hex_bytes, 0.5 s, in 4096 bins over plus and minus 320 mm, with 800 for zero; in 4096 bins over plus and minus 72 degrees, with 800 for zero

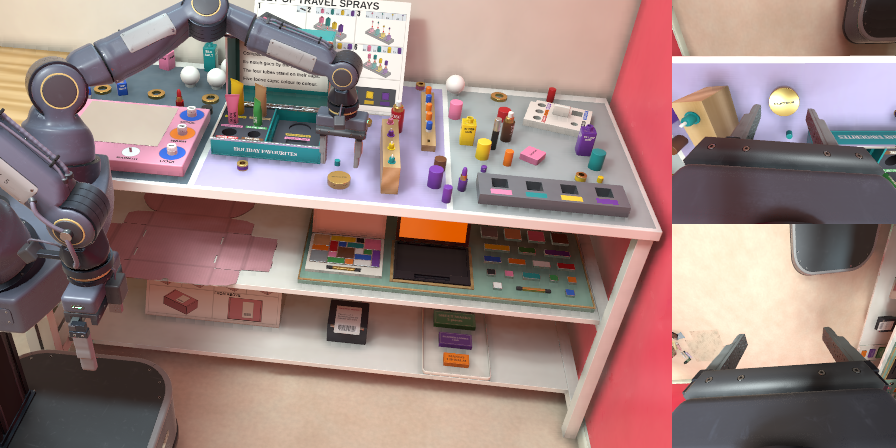R -317 821 784, 0 100 0, 8 0 100, 110. L 51 902 1430, 0 100 0, -98 0 19, 65. Base. Camera 1749, 3 61 80, 100 -5 0

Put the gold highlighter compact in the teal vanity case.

8008008008008008000007F7809906800800800685800800800
